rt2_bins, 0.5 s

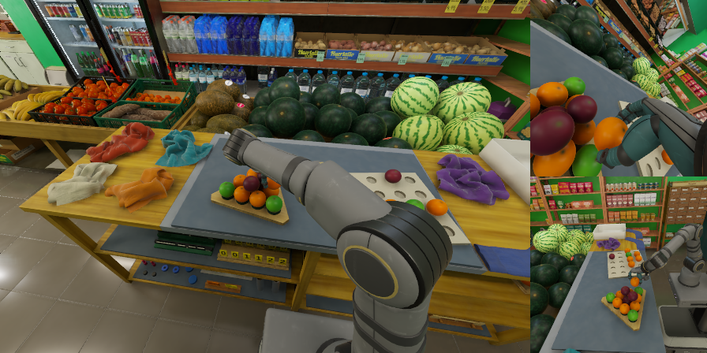R 465 208 143, 4 -4 -100, 78 -62 6, 48, tips 14 8 105, 18 69 105, 4 68 105. Base. Camera 21 171 577, 72 10 -69, 14 -99 0

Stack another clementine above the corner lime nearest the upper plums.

0 128 132 111 129 129 129 148 128 128 128 128 128 128 128 128 128 128 128 128
